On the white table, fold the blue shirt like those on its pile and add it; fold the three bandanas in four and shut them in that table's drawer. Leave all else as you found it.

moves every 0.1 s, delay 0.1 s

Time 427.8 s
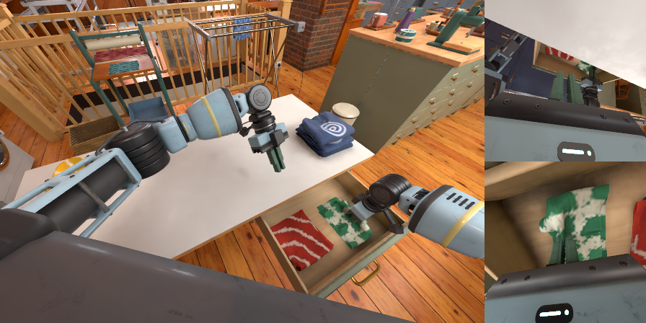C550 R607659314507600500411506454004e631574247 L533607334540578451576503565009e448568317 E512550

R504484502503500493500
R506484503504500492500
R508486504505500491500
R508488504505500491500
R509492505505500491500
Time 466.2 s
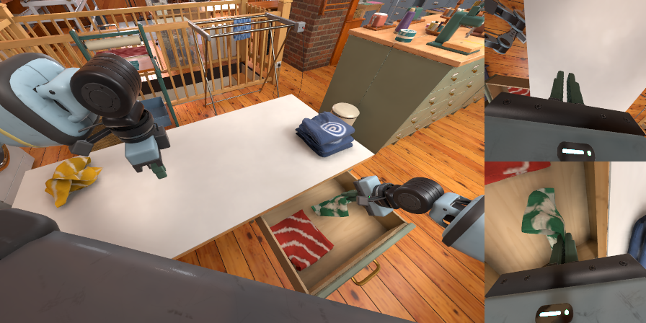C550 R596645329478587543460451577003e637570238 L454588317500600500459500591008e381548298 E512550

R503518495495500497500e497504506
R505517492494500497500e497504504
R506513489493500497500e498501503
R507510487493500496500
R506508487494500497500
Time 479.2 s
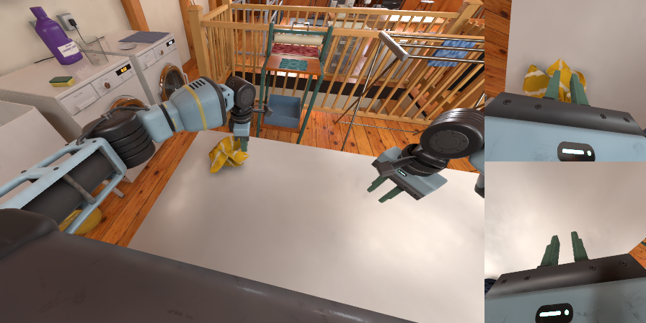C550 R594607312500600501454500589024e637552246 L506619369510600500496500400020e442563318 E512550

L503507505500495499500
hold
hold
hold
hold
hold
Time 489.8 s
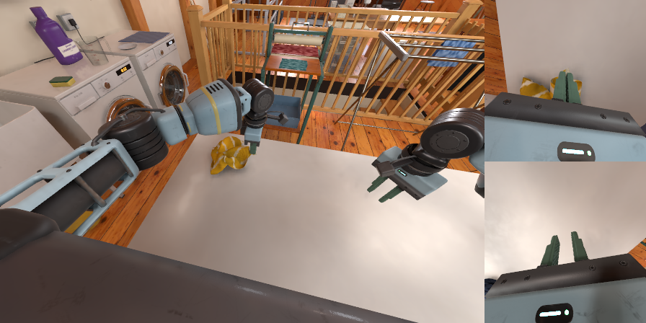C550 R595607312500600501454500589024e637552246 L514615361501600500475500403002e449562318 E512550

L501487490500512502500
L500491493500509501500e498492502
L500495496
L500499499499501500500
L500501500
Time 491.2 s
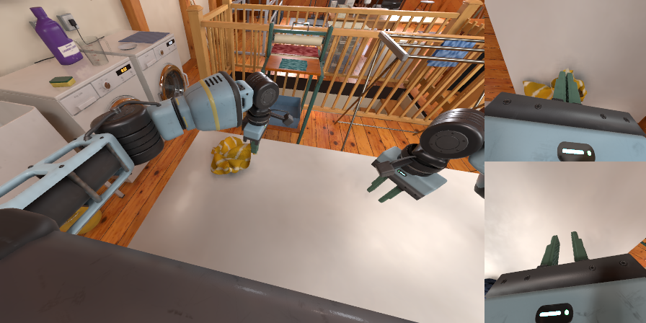C550 R594607312500600500454500589024e637552246 L514611357500600500461500408002e447559319 E512550

R495495498497507507500 L492477495500512500500
R493494497497509509500 L491472493500515500500
R492493497497510509500 L491469491500516500500
R491494497496510509500 L491469490500517500500
R490494497496510510500 L491469489500517500500
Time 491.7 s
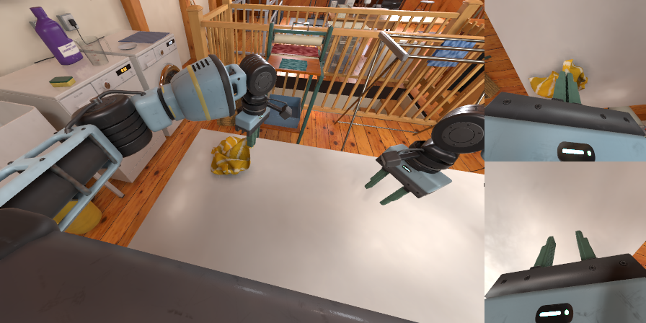C550 R591604310486599496468499595040e637553245 L510596354500600500439500421002e440552320 E512550

R490494497497509510500 L492469489500516500500e489482501
R489494498498508510500 L493470488501515500500e488474501
R488494498498508511500 L493470487503514500500e486474500
R487495498499507511500 L493470485505514499500e483477498
R486494499499507511500 L493469485505514499500e485474497
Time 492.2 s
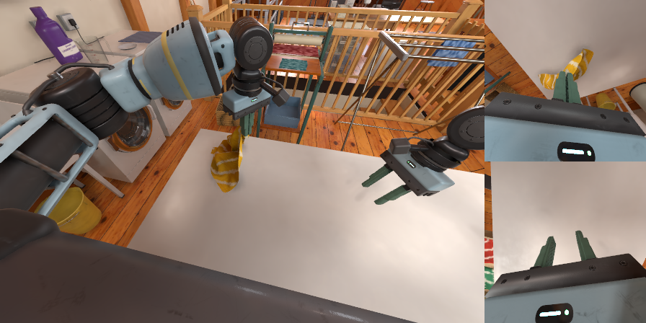C550 R585601309466594495485499599040e638553242 L506579347501600505418504442002e432540320 E512550

R485495499499507511500 L493469485504514499500e485475496
R485496499499507511500 L494470484504514499500e487480496
R484495499499507512500 L494469484504514499500e486476494
R483495498499507512500 L494469484504514499500e487476494
R483496498499507511500 L495470483505514499500e490481494
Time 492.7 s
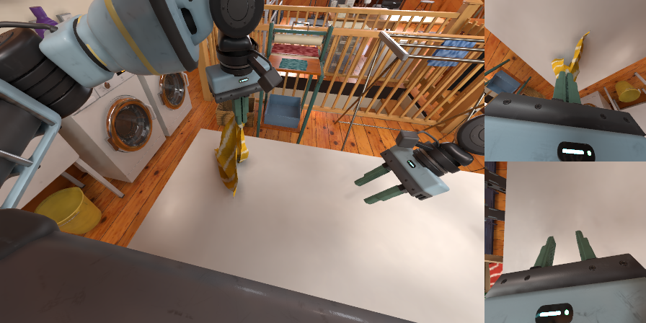C550 R576598308446584500498499600040e640556238 L502562338506599513406510467002e425527317 E512550

R483497498500507510500 L496471483506514499500e489485494
R483496497501506510500 L497470484507513498500
R482496496501506511500 L496470483508513498500
R482496496501506511500 L496469483509513498500
R481498495501506510500 L496471483509513499500
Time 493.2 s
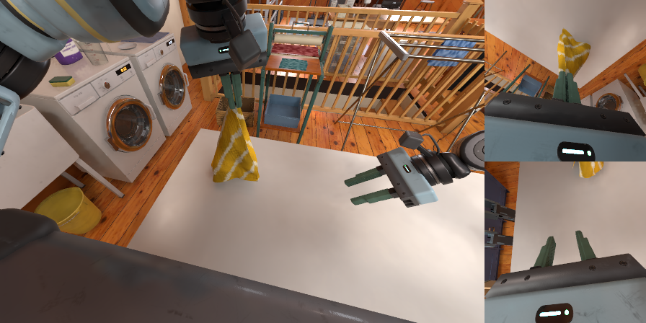C550 R567596307431572508511499599040e641558233 L500545328514596525401516494002e419519314 E512550

R481497494501506510500 L496471483509513499500e486478488
R481497495501506510500 L496472483509513498500e486476486
R484498495501505508500 L497477486507511498500e490485490
R488499496501503506500 L498484491505508499500
L500492496
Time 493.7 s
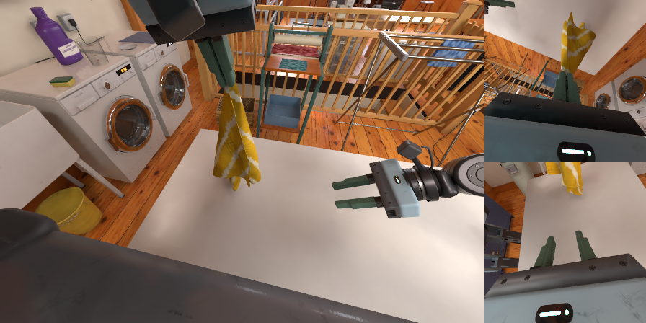C550 R558595304421560516520500598040e642560230 L498532320523591535403518518002e414511309 E512550

hold
L500500500500500500500
R500500500
hold
hold
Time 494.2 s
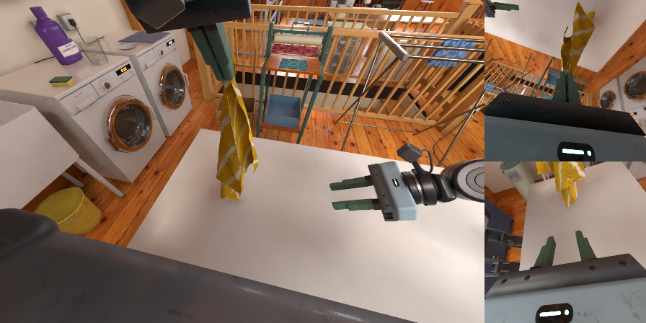C550 R556595303420557517521500598040e642560229 L498530319525590536404517522002e414510308 E512550

hold
hold
hold
hold
hold
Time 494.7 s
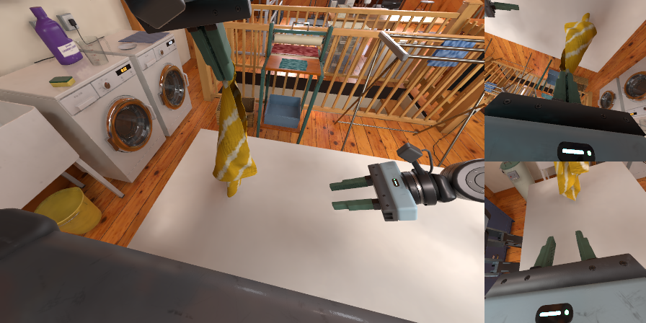C550 R556595303420558517521500598040e642560229 L498530319525590536404517522002e414510308 E512550

hold
hold
hold
hold
hold
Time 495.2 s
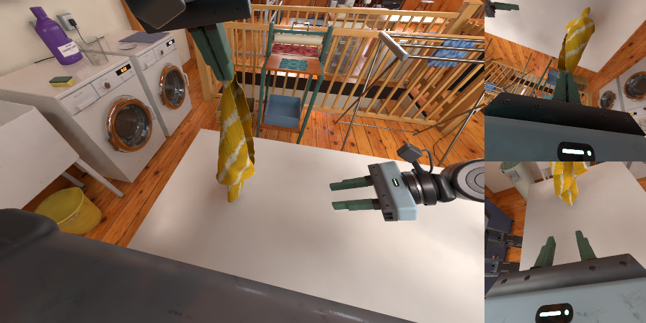C550 R556595303420558517521500598040e642560229 L498530319525590536404517522002e414510308 E512550

hold
hold
hold
hold
hold
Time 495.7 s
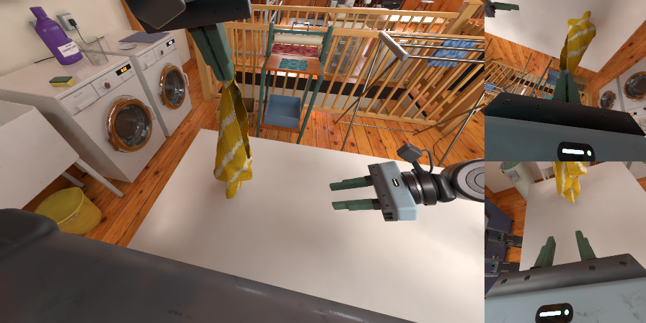C550 R556595303420558517521500598040e642560229 L498530319525590536404517522002e414510308 E512550

hold
hold
hold
hold
hold
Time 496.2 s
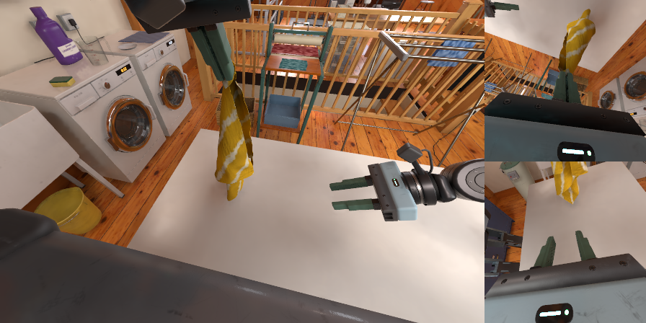C550 R556595303420558517521500598040e642560229 L498530319525590536404517522002e414510308 E512550

hold
hold
hold
hold
hold
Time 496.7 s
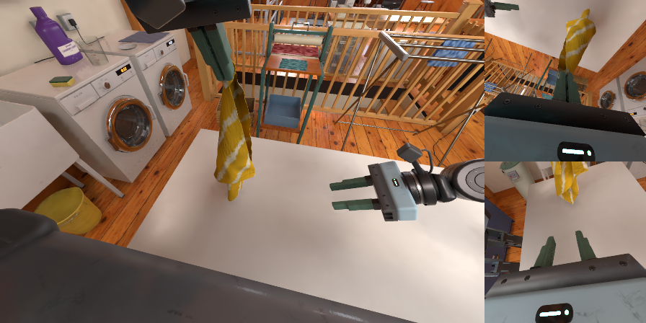C550 R556595303420558517521500598040e642560229 L498530319525590536404517522002e414510308 E512550

hold
hold
hold
hold
hold
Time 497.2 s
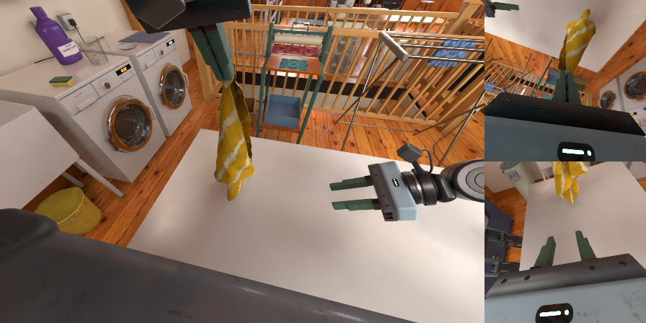C550 R556595303420558517521500598040e642560229 L498530319525590536404517522002e414510308 E512550

hold
hold
hold
hold
hold
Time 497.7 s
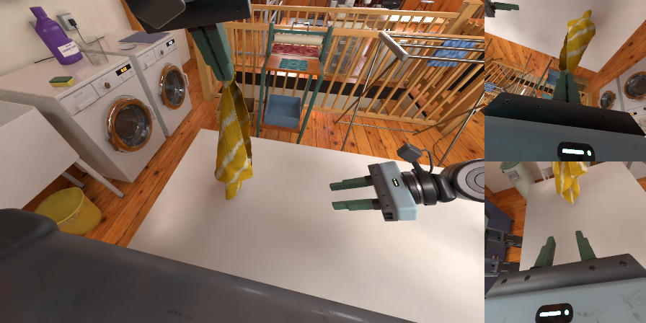C550 R556595303420558517521500598040e642560229 L498530319525590536404517522002e414510308 E512550

hold
R494497501501500504500
R487494503502501507500
R480491505502501511500
R476488506503500515500
R473487506504500516500
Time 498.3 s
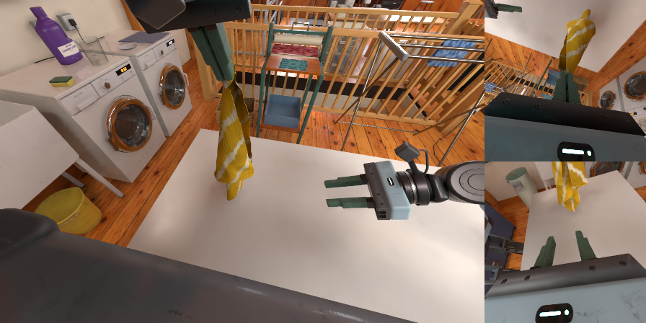C550 R549591305413546519522500598040e640565231 L498530319525590536404517522002e414510308 E512550

R473486506504500515500e493515510
R472485506503500515500e492516512
R473486506503500514500
R477489505502500511500
R484491504502501508500
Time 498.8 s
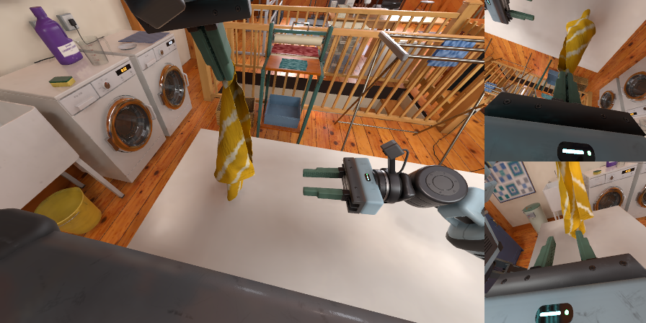C550 R534584308404519521522500598040e636574237 L498529319525590536404517522002e414510308 E512550

R492496502
hold
hold
R500500500
hold
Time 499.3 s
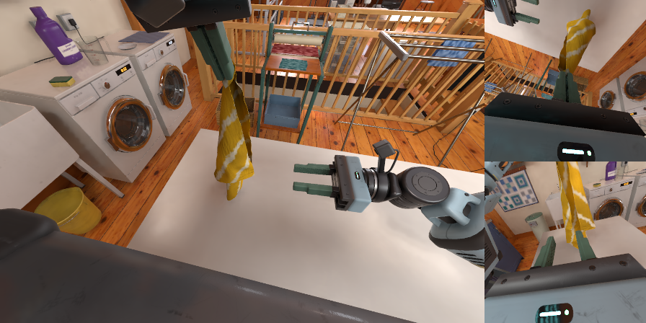C550 R531582309404514522522500597040e635575238 L498529319525590536404517522002e414510308 E512550

hold
hold
R498502504500497500484
R495504509500495500500
R491505514500492500500
R488507515500490499500
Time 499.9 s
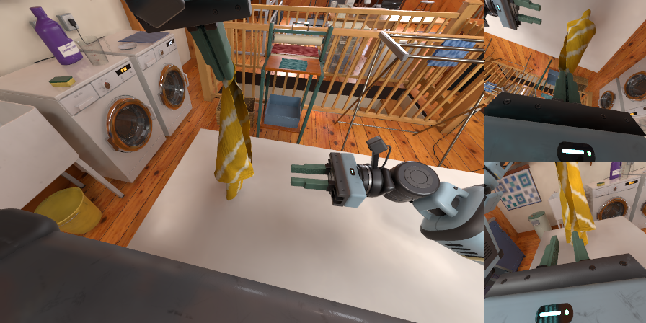C550 R529584313402514515515500599024e631578244 L498529319524590536404517522002e414510308 E512550

R486507514500489499500
R486507512500489499500
R485506509500489498500
R484505507500490498500
R482505504500494499500
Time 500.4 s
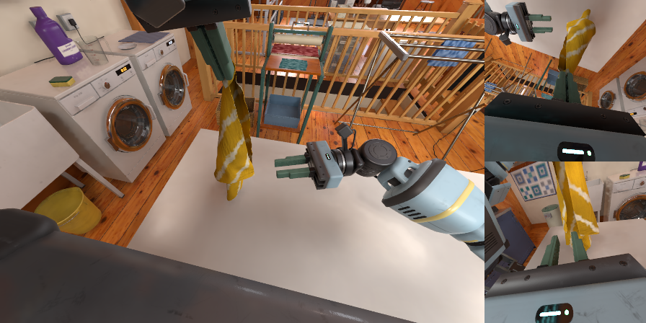C550 R521587318402517494494500600024e620581259 L498529319524590536404517522002e414510308 E512550

R481504502500498500500
R481504499
R481504498500500500500e493500507
R480504497
R481503498
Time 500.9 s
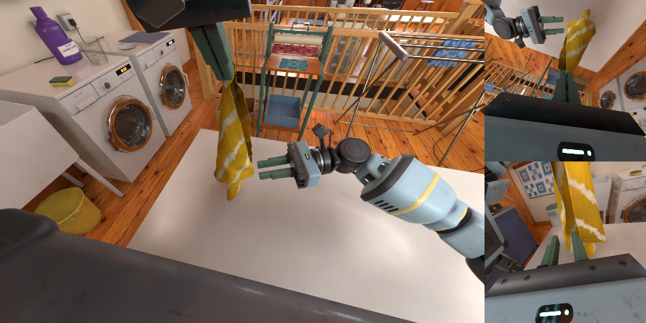C550 R510589318402517492492500600024e614582264 L498529319524590536404517522002e414510308 E512550

R485503499
R490502500
R494501499
hold
hold
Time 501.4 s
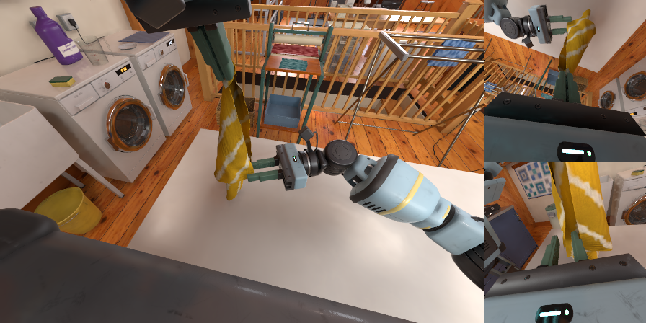C550 R505590318402517492492500600024e612583265 L498529319525590536404517522002e414510308 E512550

hold
R501500500500500500476
hold
hold
hold
hold
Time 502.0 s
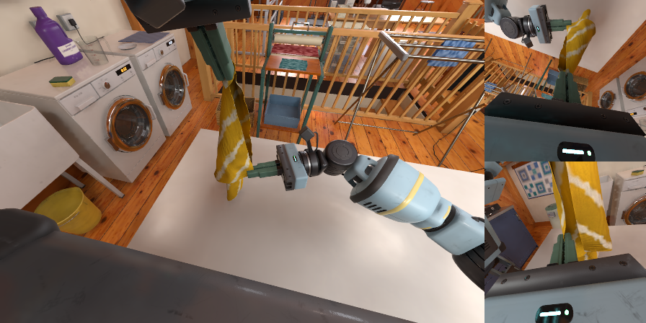C550 R505590318402517492492500600002e612583265 L498529319525590536404517522002e414510308 E512550

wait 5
R505499499500501497500 L500500500500502501500
R511498496500501495500 L500501499500504502500
R518496494500502492500 L500502498500505503500
R523494492500502489500 L500502498500507503500
R525492491500502488500 L500502497500508504500
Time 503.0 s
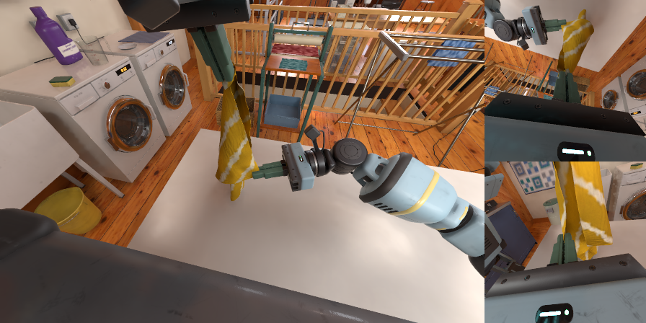C550 R510589316403524494494501600002e617579263 L498530319524591535405515526002e414510309 E512550

R524493491500503489500 L499503497500508504500
R523492491501503489500 L499503497500508504500
R522491491501502488500 L499503497499508504500
R521489491500502488500 L500504497499508504500
R521489491499503488500e513472490 L499504497499509504500
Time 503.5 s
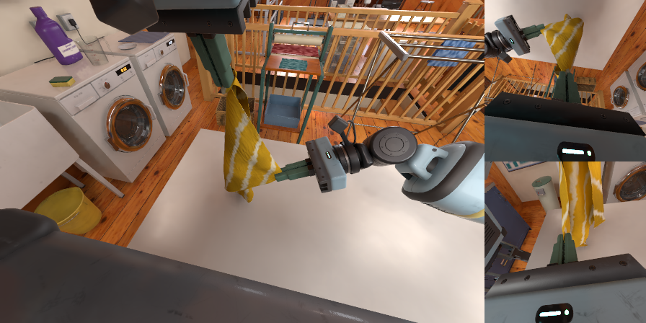C550 R524584311412547500500500600002e629562257 L497532317522593531410508542002e415512310 E512550

R521489491499503488500e512472490 L499505496499510504500
R521487490499503488500 L499505496498510504500
R521486490499502488500 L499506495498509504500
R521485490499502488500 L499505495498509504500e499496498
R520485490499502488500 L499506495498510504500e495492495
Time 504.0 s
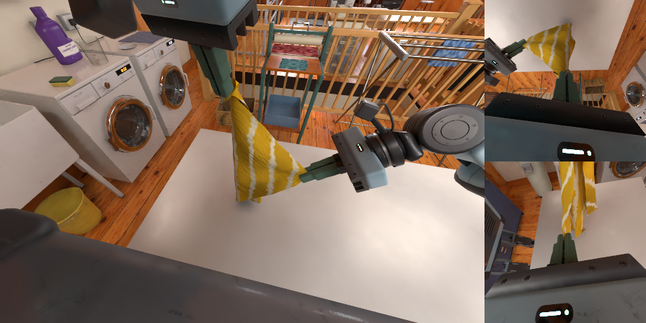C550 R536577306425565504506501600002e634548251 L497535314520595525418502558002e415513310 E512550

R518483490499503488500 L498506495498510504500e498495497
R516482491499503488500 L498507495498510505500
R515482492499503487500 L499507495498510504500
R514482491499502487500 L499507495498510503500
R512480491498502486500 L499506495498510503500
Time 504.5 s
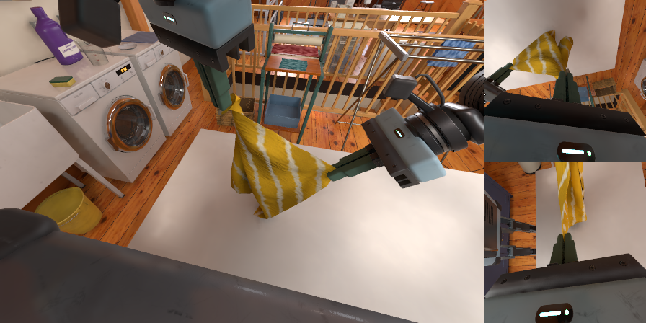C550 R546568301442581506512500599002e635538249 L496538312517597518431499572002e415513310 E512550

R511479492498503486500 L499506495498510503500
R510479493498503486500 L499507495498511502500
R509478492497503486500 L499507495498511502500
R508476492497503486500 L498506495498511503500
R507475493497503486500 L498506495497511503500
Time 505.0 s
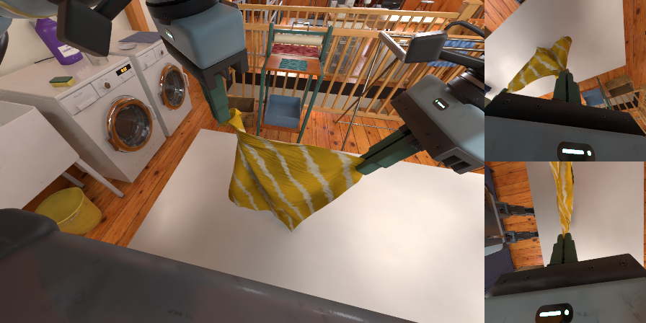C550 R552556297466594505517501598002e631525252 L496542309515598511447498585002e416516312 E512550

R507475493498503486500e484470507 L499506495497510502500
R505480495498502488500 L499505496498508501500
R503485496498502492500 L499504497499506501500
R501492498499501496500 L500502498499503501500
hold
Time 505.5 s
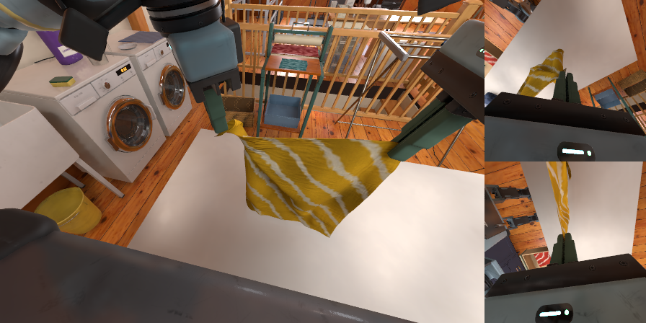C550 R554545294486599503522500598002e625514255 L495545307513599506461500592002e417519313 E512550

hold
hold
hold
hold
hold
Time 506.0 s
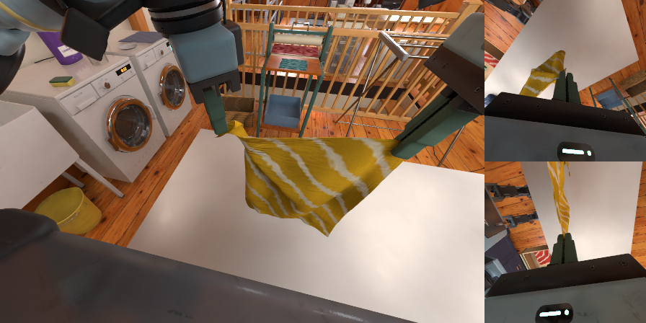C550 R554545294486599503522500598002e625514255 L495545307513599505461500592002e417519313 E512550

hold
hold
hold
hold
hold
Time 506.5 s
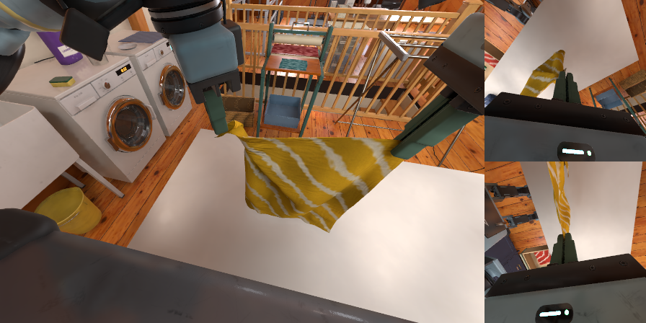C550 R554545294486599503522500598002e625514255 L495545307513599505461500592002e417519313 E512550

hold
hold
hold
hold
hold
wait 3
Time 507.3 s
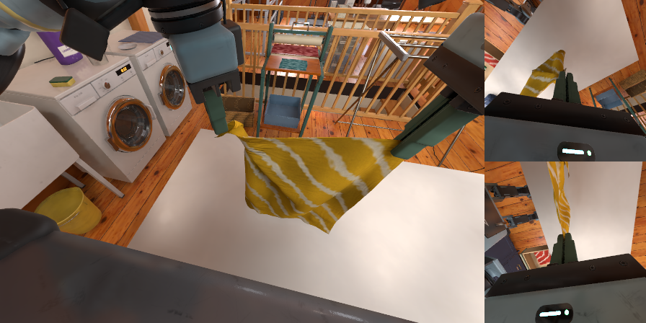C550 R554545294486599503522500598002e625514255 L495545307513599505461500592002e417519313 E512550

hold
hold
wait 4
R501498503502499499500 L497506502501503498524
R502495506504497498500 L495512505502507496500
R501493510505494497500 L493518507502510494500
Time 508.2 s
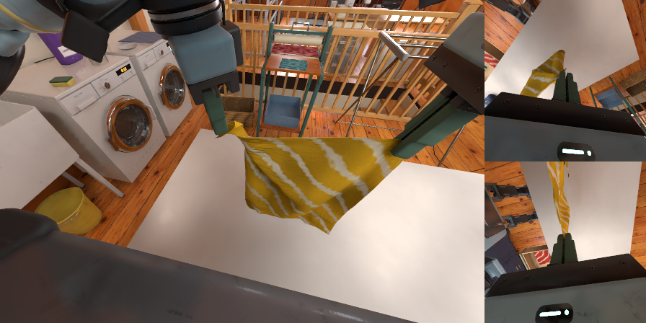C550 R554544295487599505520498598002e625514255 L494546307515599506464500593010e414521313 E512550

R502492512507493496500 L492523507502512492500e475523497
R502492510507494495500 L495526506502511490500e472525496
R502493507505496496500 L499526505502510489500
R502494506504497497500 L502526504501509487500
R502493506504497497500 L504525504501508486500
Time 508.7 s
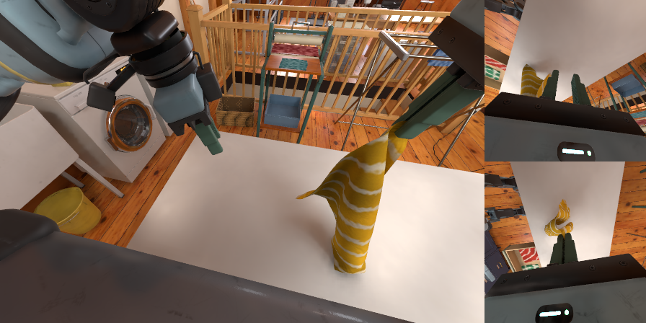C550 R556539299493599514510487599002e623511256 L492558311533594505483500599026e400535310 E512550

R501495505503498497500 L505526504501508486500
R500496505502498498500 L505525503501508486500
R500496505503497498500 L506526503501507486500
R501496504503498497500 L507526503500507486500
R502495504503498497500 L507526503500508486500
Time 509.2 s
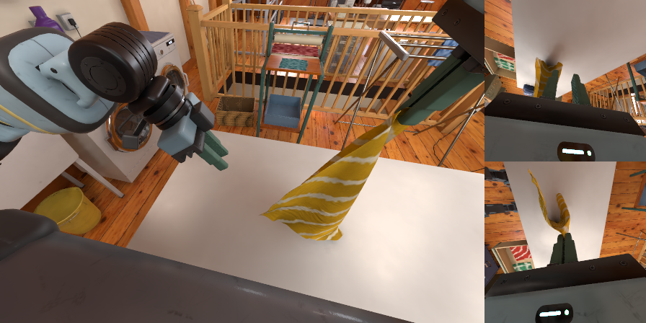C550 R556536302497598519504481598002e621510257 L495573313557582501498501600026e389552304 E512550

R501495505503498497500 L508525503500507486500e486522485
R501494505502498497500 L510525502499506486500
R501494506502499498500 L513525502498506486500
R502495506502499498500 L516526502498506486500
R502494506502499497500 L519525502498506486500
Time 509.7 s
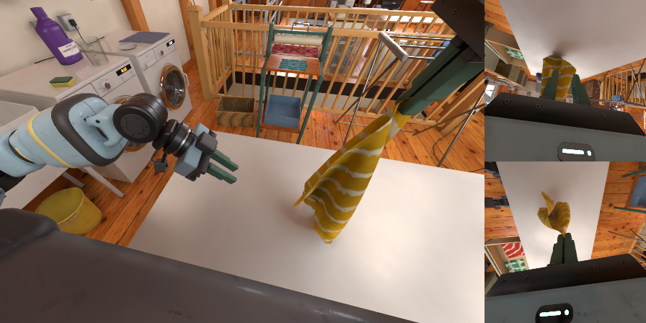C550 R557534305502597523500477597002e619508258 L501588315576564491511501599026e386566298 E512550

R501494506502499497500 L522525500498506486500
R501494506502499498500 L522523500498506486500
R501495505502499498500 L519519500499505489500
R501497503 L514514500499503492500
R500498501 L507507500
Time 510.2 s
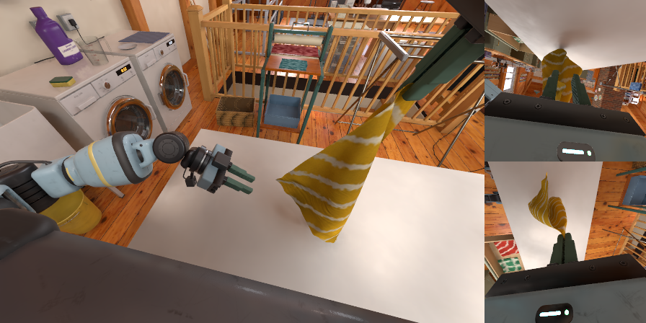C550 R557531308506596527497473596002e617507259 L511600316588544481521500598026e392581297 E512550

L502502500500501499500
hold
L500500500500500500500
hold
hold
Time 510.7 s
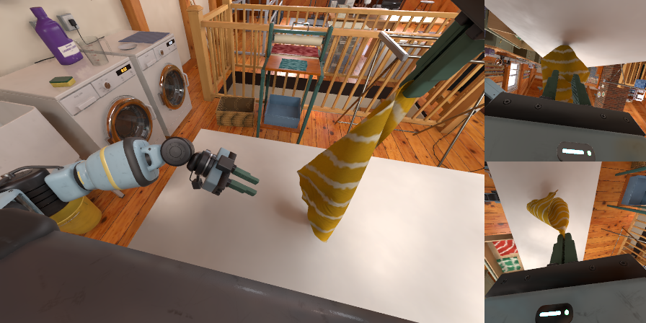C550 R557531308506596527497473596002e617506259 L513601316589542480522500598026e393581297 E512550

hold
hold
hold
hold
hold
